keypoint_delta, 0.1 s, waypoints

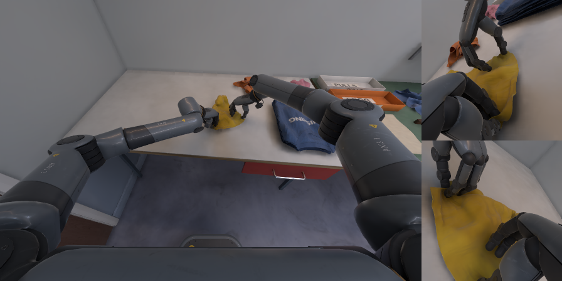R 150 535 602, -1 100 0, -87 -1 50, 42, tips 17 18 123, 26 76 125, 6 76 125, -15 76 121. L 8 540 523, 6 100 7, -64 9 -76, 0, tips 18 -44 120, 25 -59 125, 6 -57 124, -13 -52 121. Base. Head 0 52. Camera 1357, 0 78 62, 100 0 0

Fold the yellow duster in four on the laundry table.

R499504500497500504505500500t500500500i500500500m500500500r500500500 L500500502500500497500500498t504474486i498523490m500510496r500500500 B500500500 E501500
